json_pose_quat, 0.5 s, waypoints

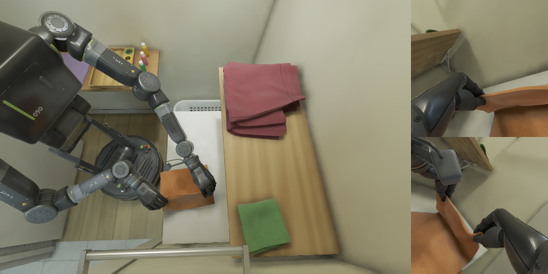R 523 -131 114, 54 -13 -83, 77 -33 55, 0, tips 15 39 126, 21 54 126, 4 50 126, -12 48 122, -28 49 109. L 677 -34 115, 45 -32 -83, -68 48 -56, 0, tips 15 -39 126, 22 -52 126, 3 -51 126, -13 -47 122, -27 -49 109. Base. Camera 692 -132 987, -13 37 -92, 92 38 3
{"right": {"position": [0.523, -0.131, 0.114], "rotation": [0.216, 0.792, 0.538, 0.194], "gripper": 0.000, "thumb": [0.015, 0.039, 0.126], "index": [0.021, 0.054, 0.126], "middle": [0.004, 0.050, 0.126], "ring": [-0.012, 0.048, 0.122], "little": [-0.028, 0.049, 0.109]}, "left": {"position": [0.677, -0.034, 0.115], "rotation": [0.133, -0.438, 0.851, -0.258], "gripper": 0.000, "thumb": [0.015, -0.039, 0.126], "index": [0.022, -0.052, 0.126], "middle": [0.003, -0.051, 0.126], "ring": [-0.013, -0.047, 0.122], "little": [-0.027, -0.049, 0.109]}, "base": [0.000, 0.000, 0.000]}

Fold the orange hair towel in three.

{"right": {"position": [0.504, -0.104, 0.087], "rotation": [0.260, 0.773, 0.534, 0.223], "thumb": [0.016, 0.059, 0.119], "index": [0.020, 0.043, 0.122], "middle": [0.004, 0.044, 0.123], "ring": [-0.012, 0.047, 0.122], "little": [-0.028, 0.050, 0.109]}, "left": {"position": [0.658, -0.009, 0.087], "rotation": [0.152, -0.421, 0.840, -0.307], "thumb": [0.017, -0.060, 0.119], "index": [0.020, -0.040, 0.122], "middle": [0.004, -0.046, 0.124], "little": [-0.028, -0.049, 0.109]}}
